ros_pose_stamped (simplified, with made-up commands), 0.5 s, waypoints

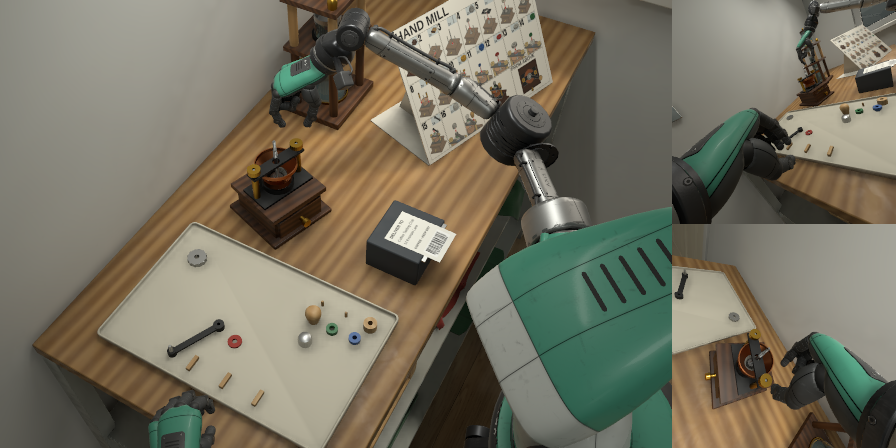R 589 -476 1068, 2 1 -100, 96 28 2, 19, tips 15 23 124, 16 70 125, 7 44 74, -10 40 65, -21 39 60. L 564 85 968, 1 -55 -83, -41 76 -51, 16, tips 15 -32 124, 21 -62 125, 4 -62 125, -13 -63 122, -28 -65 109. Base. Camera 256 473 2004, 16 -61 -78, -97 -25 -1
right_pose: {position: {x: 0.5888, y: -0.4757, z: 1.0677}, orientation: {x: 0.602, y: 0.798, z: 0.009, w: 0.007}}
right_gripper: {position: 0.0186}
right_thumb: {thumb_x: 0.0153, thumb_y: 0.0235, thumb_z: 0.1240}
right_index: {index_x: 0.0157, index_y: 0.0703, index_z: 0.1251}
right_middle: {middle_x: 0.0066, middle_y: 0.0438, middle_z: 0.0736}
right_ring: {ring_x: -0.0096, ring_y: 0.0405, ring_z: 0.0654}
right_little: {little_x: -0.0215, little_y: 0.0393, little_z: 0.0597}
left_pose: {position: {x: 0.5642, y: 0.0851, z: 0.9685}, orientation: {x: 0.200, y: -0.936, z: 0.283, w: 0.057}}
left_gripper: {position: 0.0156}
left_thumb: {thumb_x: 0.0153, thumb_y: -0.0316, thumb_z: 0.1243}
left_index: {index_x: 0.0210, index_y: -0.0623, index_z: 0.1250}
left_middle: {middle_x: 0.0038, middle_y: -0.0621, middle_z: 0.1253}
left_ring: {ring_x: -0.0126, ring_y: -0.0626, ring_z: 0.1216}
left_little: {little_x: -0.0278, little_y: -0.0650, little_z: 0.1092}
base: {forward: 0.0000, left: 0.0000, turn_left: 0.000}

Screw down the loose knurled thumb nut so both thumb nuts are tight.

right_pose: {position: {x: 0.5894, y: -0.4753, z: 1.0972}, orientation: {x: 0.602, y: 0.799, z: 0.008, w: 0.007}}
right_gripper: {position: 0.0191}
right_thumb: {thumb_x: 0.0152, thumb_y: 0.0237, thumb_z: 0.1240}
right_index: {index_x: 0.0147, index_y: 0.0713, index_z: 0.1251}
right_middle: {middle_x: 0.0066, middle_y: 0.0438, middle_z: 0.0737}
right_ring: {ring_x: -0.0097, ring_y: 0.0404, ring_z: 0.0652}
right_little: {little_x: -0.0212, little_y: 0.0387, little_z: 0.0591}
left_pose: {position: {x: 0.5642, y: 0.0852, z: 0.9683}, orientation: {x: 0.200, y: -0.936, z: 0.283, w: 0.057}}
left_gripper: {position: 0.0157}
left_thumb: {thumb_x: 0.0154, thumb_y: -0.0314, thumb_z: 0.1243}
left_index: {index_x: 0.0210, index_y: -0.0624, index_z: 0.1248}
left_middle: {middle_x: 0.0039, middle_y: -0.0626, middle_z: 0.1250}
left_ring: {ring_x: -0.0126, ring_y: -0.0631, ring_z: 0.1217}
left_little: {little_x: -0.0278, little_y: -0.0642, little_z: 0.1092}
base: {forward: -0.0001, left: -0.0001, turn_left: 0.000}
